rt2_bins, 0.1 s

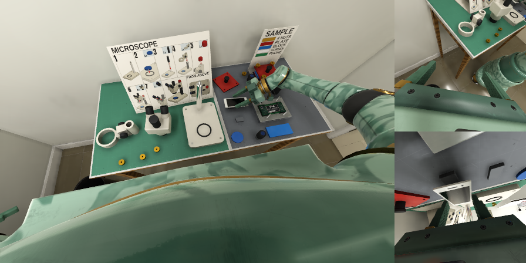R 480 -287 53, 9 72 -69, -99 11 0, 54. L 202 591 148, 53 -52 -67, -71 -71 -1, 110. Base. Camera 108 -11 619, 39 -8 -92, -19 -98 0

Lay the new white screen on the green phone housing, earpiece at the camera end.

0 127 123 133 132 126 104 142 128 128 128 128 128 128 0 128 128 128
